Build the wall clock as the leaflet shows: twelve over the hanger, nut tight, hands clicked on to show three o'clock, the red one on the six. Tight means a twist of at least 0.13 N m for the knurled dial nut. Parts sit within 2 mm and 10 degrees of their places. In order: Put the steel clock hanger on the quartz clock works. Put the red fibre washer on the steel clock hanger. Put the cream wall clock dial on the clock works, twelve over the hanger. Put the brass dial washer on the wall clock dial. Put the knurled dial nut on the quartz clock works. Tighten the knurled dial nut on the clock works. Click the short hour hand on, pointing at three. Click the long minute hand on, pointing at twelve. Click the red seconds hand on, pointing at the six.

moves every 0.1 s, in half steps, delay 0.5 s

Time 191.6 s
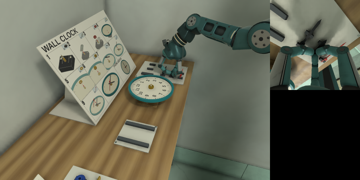C535 R540619449500600500599500483007t500488637i510506638m489506638e596553393

hold
hold
R501492502
R500480500503502501500
R497464495508502505500
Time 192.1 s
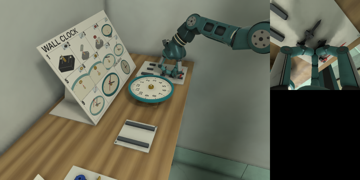C535 R540619449500600500599500483007t500488636i510506637m489506637e596553393

R493454485513500513500
R484446472521500522500
R474444452528500529500
R462448434524500530500
R452458422516500525500
R442470418503500512500
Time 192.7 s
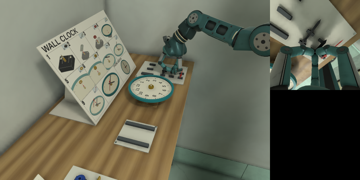C535 R540614449497600503598503483007t500488636i510506637m489506637e597555392

R440480418491500501500
R436490420478500484500
R438498423471500469500
R447508432474500464500
R457516444480500470500
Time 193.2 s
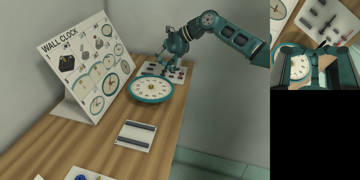C535 R529601432475594521595528485007t500488636i510506637m489506637e606563372

R474522464489500483500
R491522487496500493500
R502516496
hold
hold
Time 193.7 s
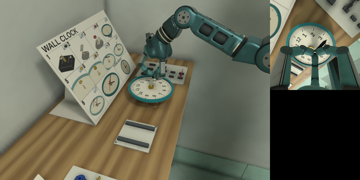C535 R516601414495600503598505482007t500488636i510506637m489506637e593559375

hold
hold
hold
hold
R501504502499502503500
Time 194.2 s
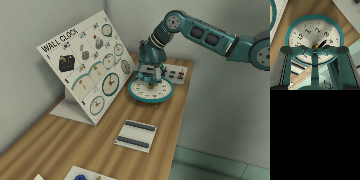C535 R514604411500600500598500482007t500488636i510506637m489506637e588556376

R499510503
R501514502500502500500
R500514500
R500512500
R500510500
hold
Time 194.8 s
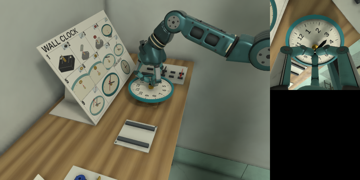C535 R514605411499600500598501481007t500488636i510506637m489506637e588557376

hold
hold
R500502500
R500506500
R500508500
